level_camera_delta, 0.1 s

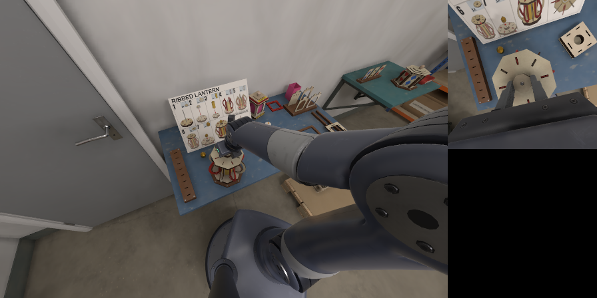R 16 524 336, -14 94 30, 91 0 42, 36. Base. Camera 716, 0 83 56, 100 0 0

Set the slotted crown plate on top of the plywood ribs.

R500505499500500500465 B500500500
